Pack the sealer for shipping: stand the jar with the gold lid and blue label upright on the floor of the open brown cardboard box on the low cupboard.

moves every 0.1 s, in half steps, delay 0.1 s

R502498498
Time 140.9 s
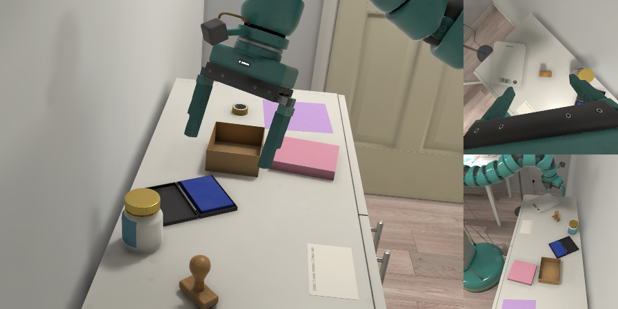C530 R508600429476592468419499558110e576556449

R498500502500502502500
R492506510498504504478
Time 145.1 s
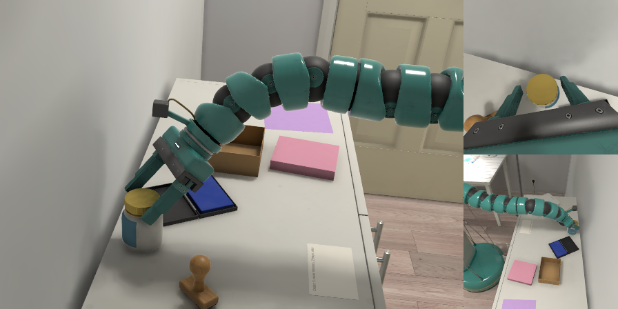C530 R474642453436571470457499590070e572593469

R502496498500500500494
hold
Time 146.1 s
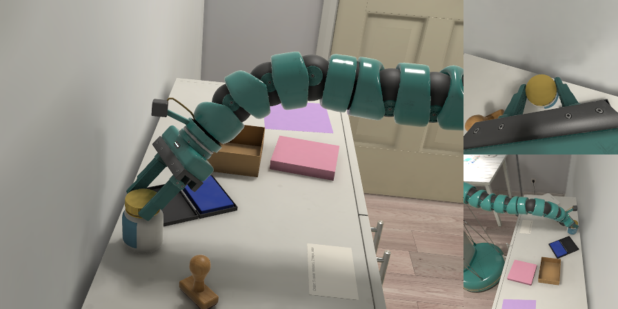C530 R474642453436571469457500590055e571592469

hold
hold
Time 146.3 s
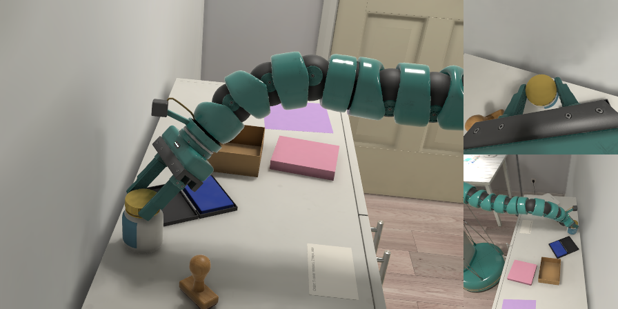C530 R474642453436571469457500590055e571592469

hold
R502498500
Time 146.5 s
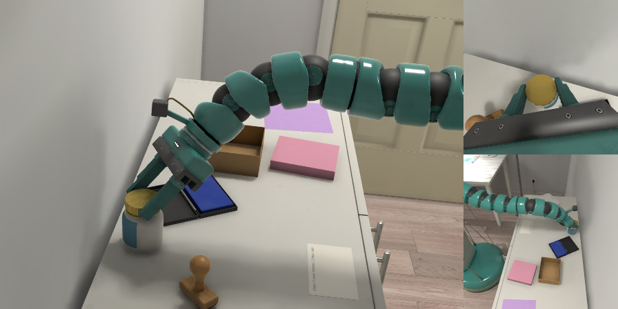C530 R474642453436571469457500590055e571592469

hold
hold
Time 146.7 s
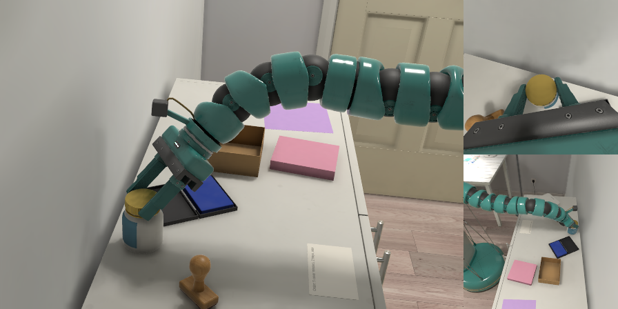C530 R474642453436571469457500590055e571592469

hold
R502488498
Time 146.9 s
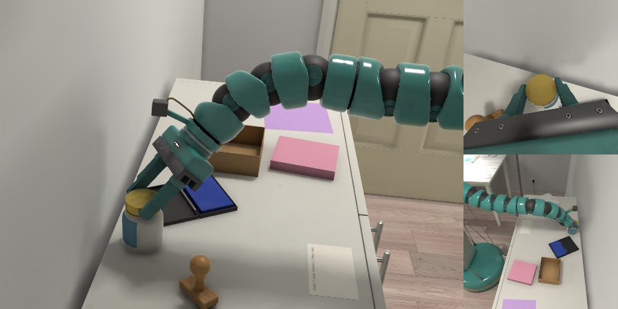C530 R474642453436571469457500590055e571592469

R502478498
R502458498
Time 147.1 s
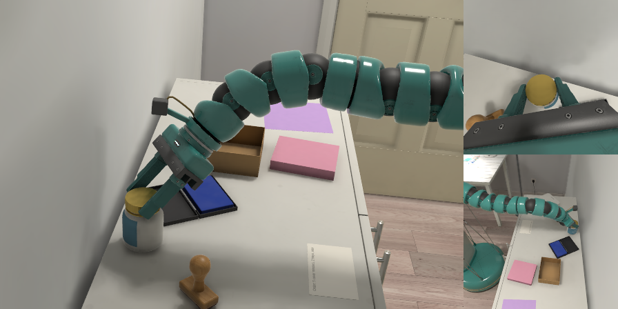C530 R474641454436571469457500590055e571592469

R504440504
R512424522
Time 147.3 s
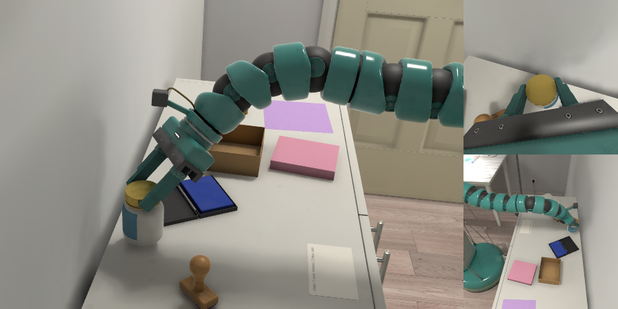C530 R474636453436571469457500590055e571590469

R523424540500502500500
R537444567500506500500e529494559
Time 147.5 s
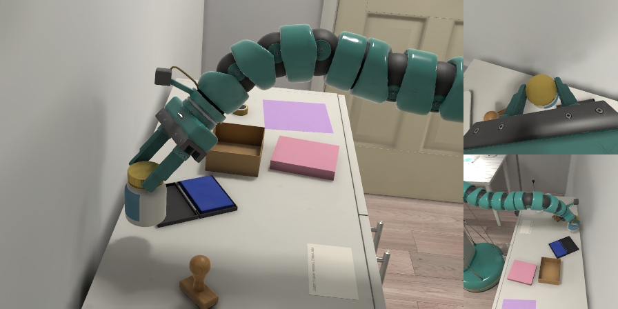C530 R476628457436571470457500590055e572586470

R544464585500506500500e538508579
R550484595500506500500e542526601
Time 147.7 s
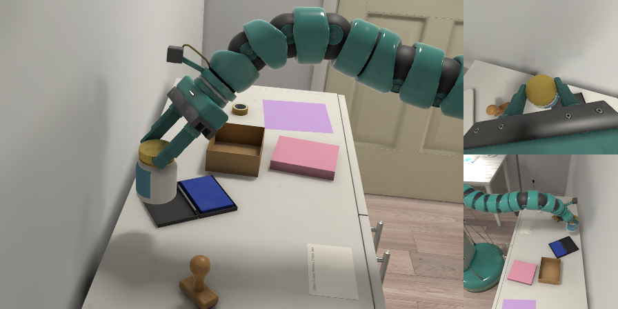C530 R480623464436571472460500591055e576585476

R552494597500506500500e544538615
R554502593498504500500e544542615
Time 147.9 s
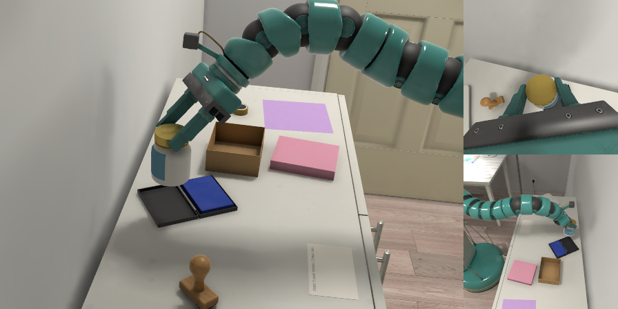C530 R487622477435571474462499593055e583590493

R552498595498504502500e544526601
R552498597498506500500e546520591
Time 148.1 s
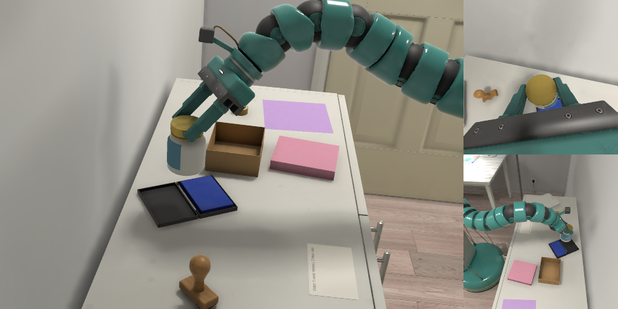C530 R491622485434571475463499593055e585592498

R554498595498506500500e544516585
R554500597498506500500e550514579
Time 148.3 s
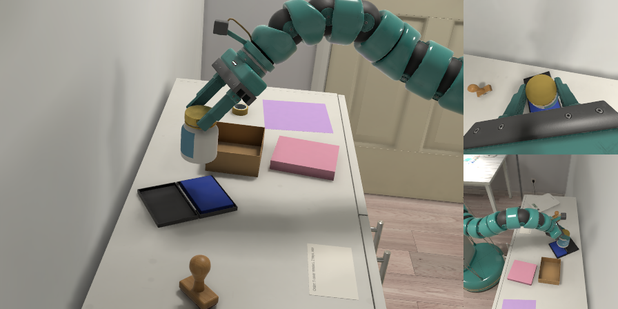C530 R496622495434571476466500594055e590594508

R552498597500506500500e549506571
R550500595500506500500e551504563
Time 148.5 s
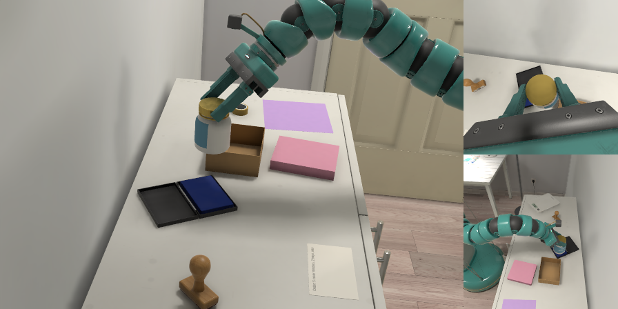C530 R502622505433571477468500595055e596595516

R548504591500506500500
R542508577500504500500
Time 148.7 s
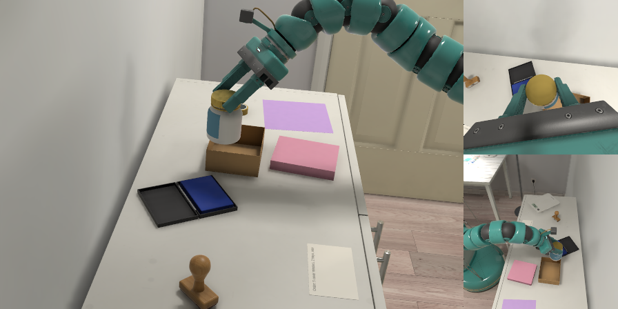C530 R507622516433571479470500595055e601595523

R533508557500504500500e527516537
R521510534
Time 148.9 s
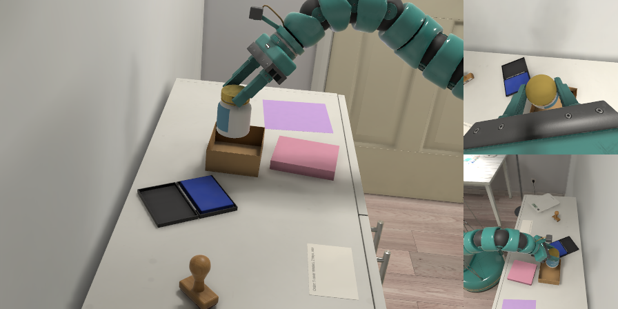C530 R511624524432571480471500596055e606596529

R512510518
hold
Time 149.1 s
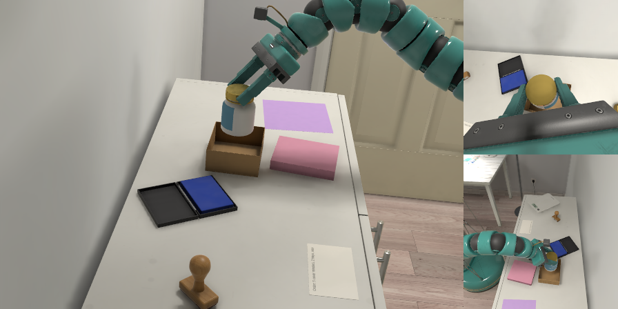C530 R513625527432571480472500596055e608598531

R504500500
hold
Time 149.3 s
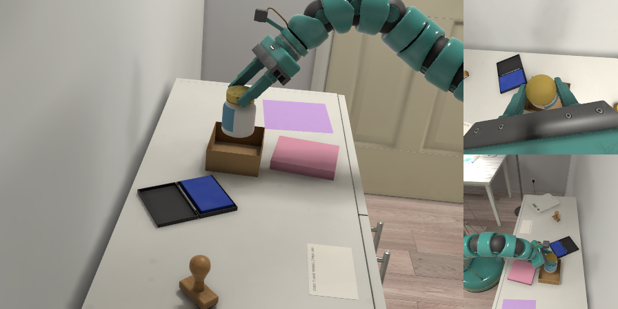C530 R513626527432571480472500596055e608598532

hold
hold
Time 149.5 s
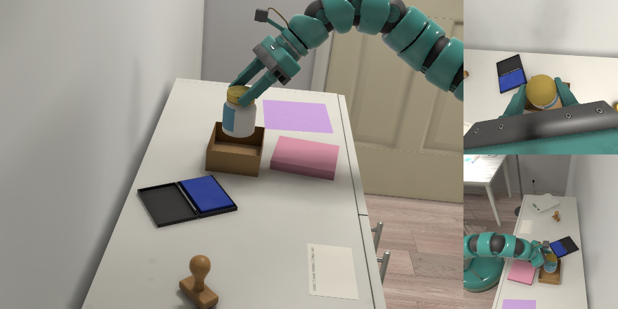C530 R513626528432571480472500596055e608598532

hold
hold
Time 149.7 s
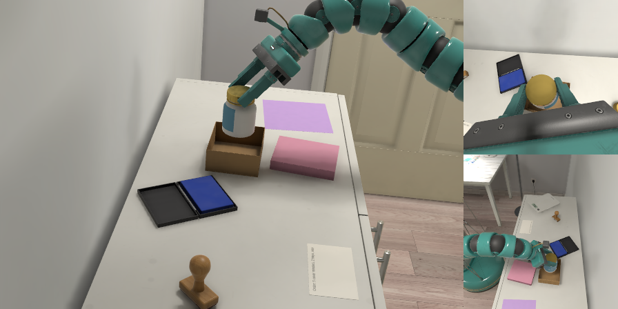C530 R513626528432571480472500596055e608598532

R502496496
hold
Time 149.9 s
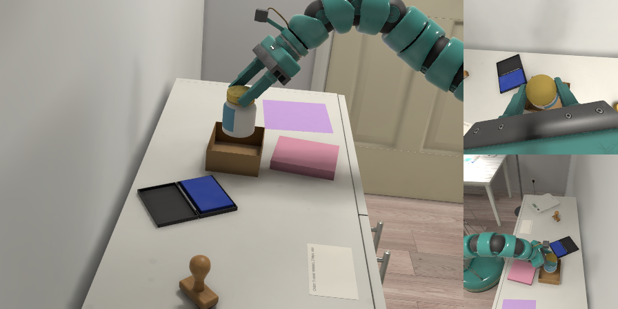C530 R513626528432571480472500596055e608598532

R502496496
hold
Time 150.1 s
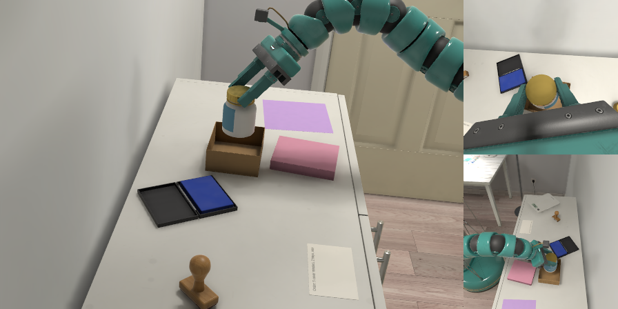C530 R513626527432571480472500596055e608598532

hold
R502508498
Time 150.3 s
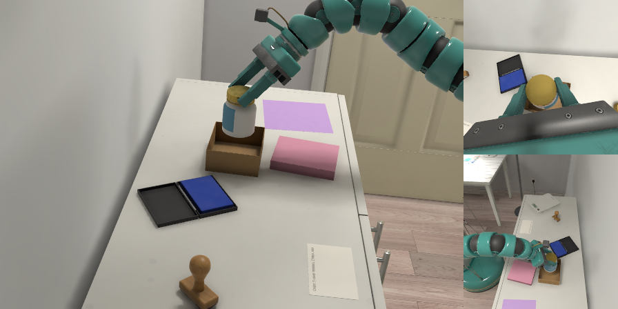C530 R513626527432571480472500596055e608598532

R502520498
R502534498
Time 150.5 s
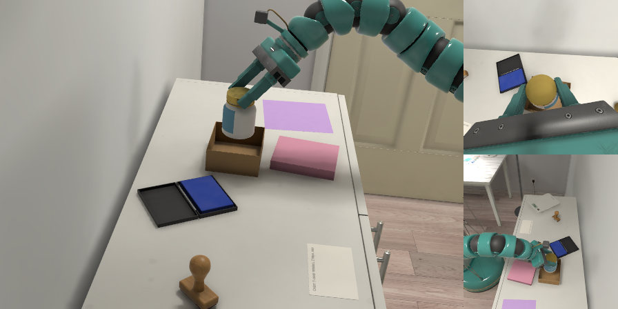C530 R513628527432571480472500596055e609600531

R502544498
R502544498
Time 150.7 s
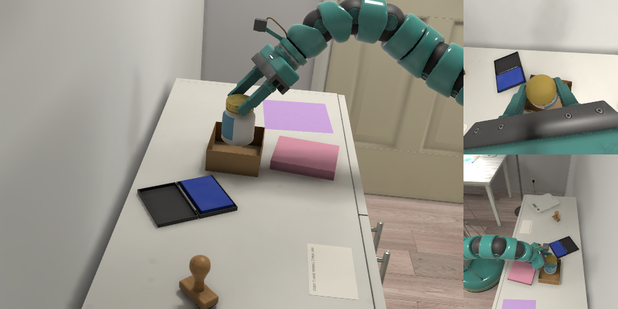C530 R513633527432571480472500596055e609603530

R502538498
R502530498
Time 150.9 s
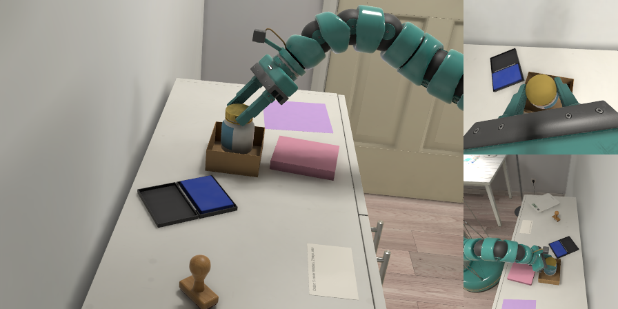C530 R513637527432571480472500596055e609605530

R502524498
R502514498
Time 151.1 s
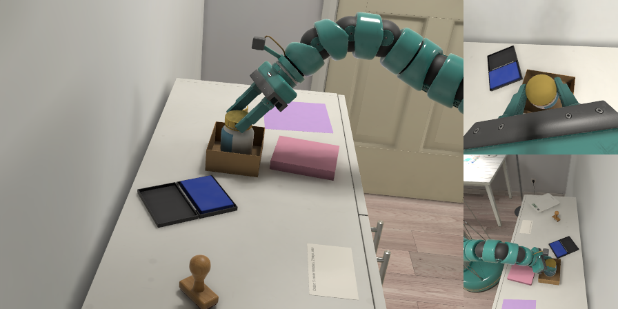C530 R513640527432571480472500596055e610607529

R502508498
hold
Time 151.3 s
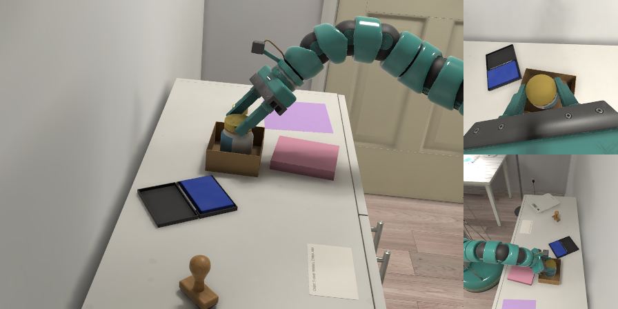C530 R513642527432571480472500596055e610608529

hold
hold
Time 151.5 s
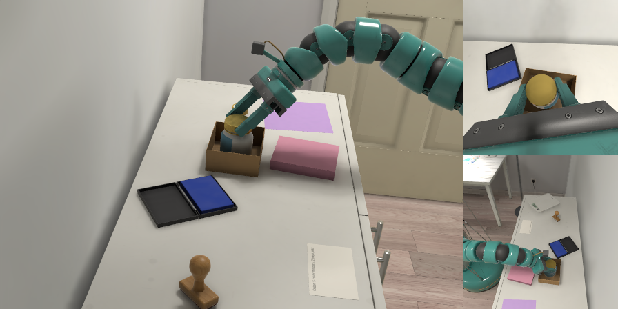C530 R513642527432571480472500596055e610608529

R502500498500500500527
hold
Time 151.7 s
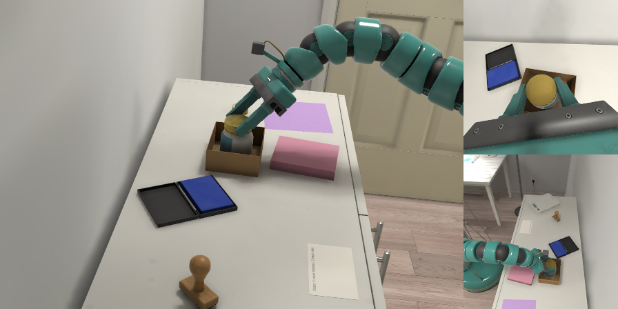C530 R513642527432571480472500596055e610608529

hold
hold
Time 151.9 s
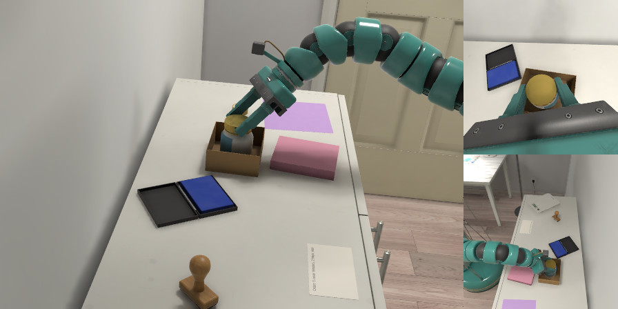C530 R513642527432571480472500596065e610608529

hold
hold
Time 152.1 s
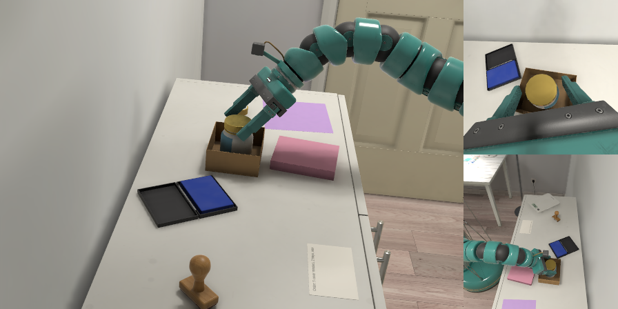C530 R513642527432571480472500596082e610608529

R506492498
R510486500
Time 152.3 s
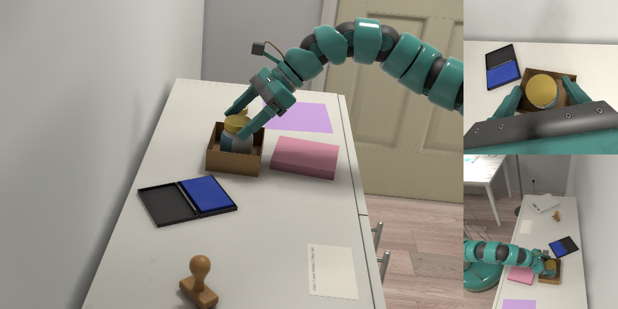C530 R513642527432571480472500596082e610608529

R518470502
R530452507
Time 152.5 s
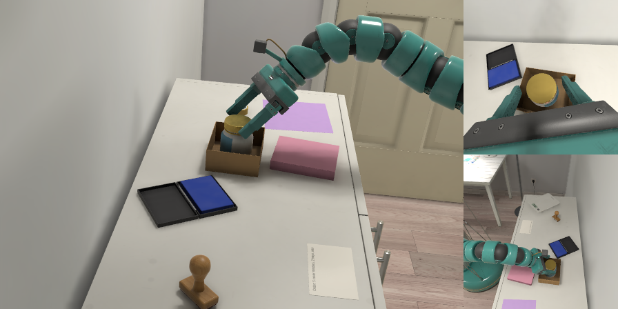C530 R514640527432571480472500596082e611608529

R538436509
R544426511
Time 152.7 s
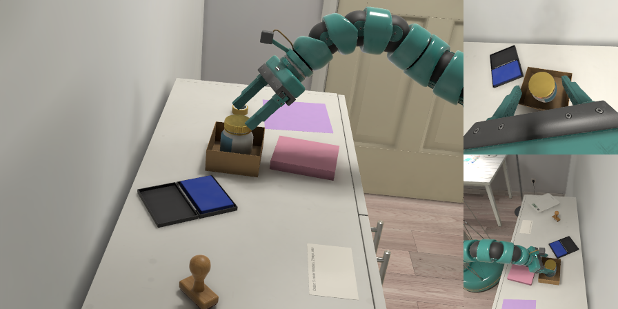C530 R518635528432571481472500596082e613606532

R544430511
R536440507
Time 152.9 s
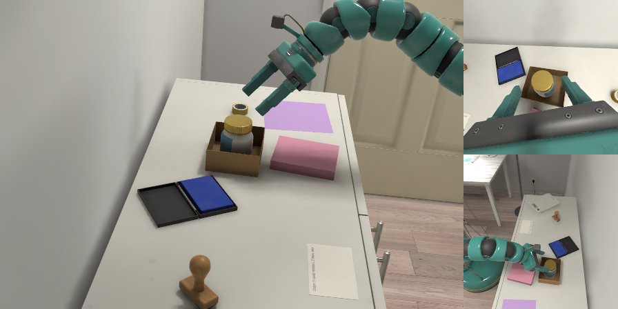C530 R523625530432571481472500596082e619600537

R526454505
R518468502
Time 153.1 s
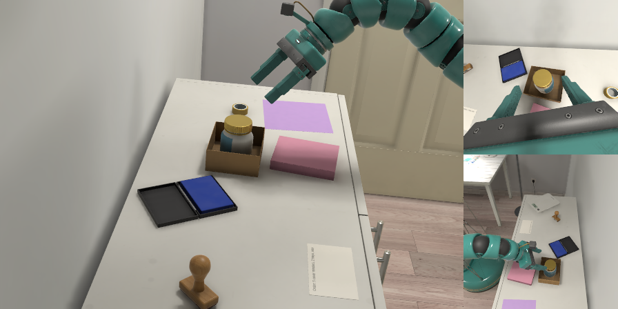C530 R526621531432571481472500596082e620597539

R510482500
hold
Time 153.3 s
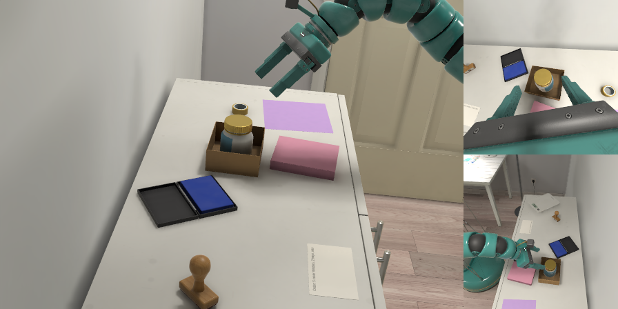C530 R527619531432571481472500596082e621596540

R502496498
hold
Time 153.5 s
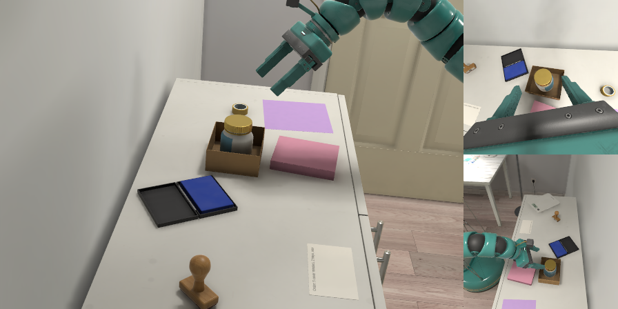C530 R527619531432571480472500596082e621596540

hold
hold
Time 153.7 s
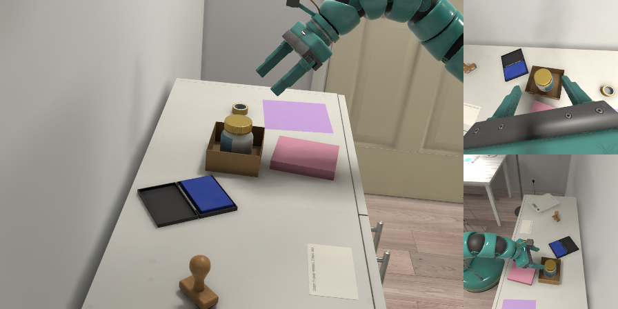C530 R527619531432571480472500596082e621596540

hold
hold
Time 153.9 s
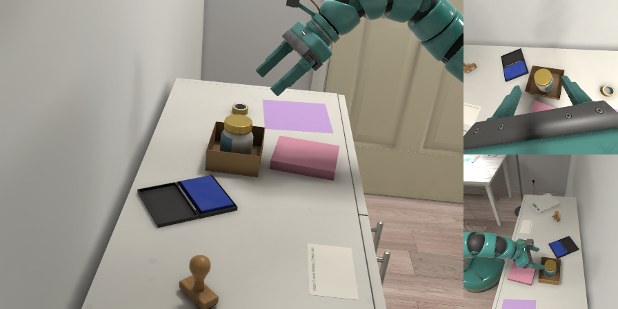C530 R527619531432571480472500596082e621596540

R502496498
hold
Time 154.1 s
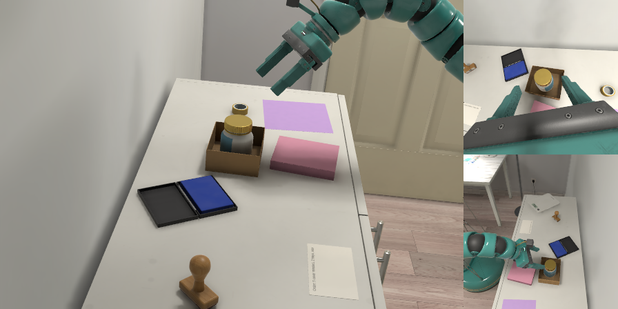C530 R527619531432571480472500596082e621596540

done
